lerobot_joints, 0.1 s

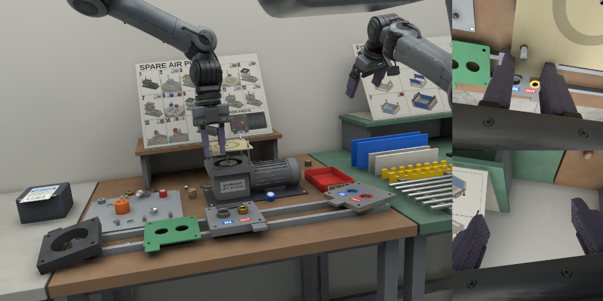R joints -19 2 4 138 -2 -82 -15, 416 -288 1135, 60 -8 -79, -17 96 -23, 94. L joints 83 43 -118 118 -66 -11 -21, 308 213 1023, -16 0 -99, -5 -100 0, 31. Torso joints 642. Base. Camera -651 367 1268, 95 -18 -24, -21 -97 -9
{"right_j1.pos": -18.9, "right_j2.pos": 2.1, "right_j3.pos": 4.5, "right_j4.pos": 137.6, "right_j5.pos": -1.5, "right_j6.pos": -81.6, "right_j7.pos": -15.3, "right_grip.pos": 100, "left_j1.pos": 82.8, "left_j2.pos": 43.4, "left_j3.pos": -118.2, "left_j4.pos": 118.2, "left_j5.pos": -65.6, "left_j6.pos": -11.0, "left_j7.pos": -20.7, "left_grip.pos": 33, "t1.pos": 641.7, "forward.pos": 0.0, "left.pos": 0.0, "turn_left.pos": 0.0}

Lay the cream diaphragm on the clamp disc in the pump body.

{"right_j1.pos": -18.9, "right_j2.pos": 2.1, "right_j3.pos": 4.5, "right_j4.pos": 137.6, "right_j5.pos": -1.5, "right_j6.pos": -81.6, "right_j7.pos": -15.3, "right_grip.pos": 100, "left_j1.pos": 80.1, "left_j2.pos": 42.5, "left_j3.pos": -118.8, "left_j4.pos": 115.4, "left_j5.pos": -63.4, "left_j6.pos": -12.8, "left_j7.pos": -22.7, "left_grip.pos": 0, "t1.pos": 641.7, "forward.pos": 0.0, "left.pos": 0.0, "turn_left.pos": 0.0}
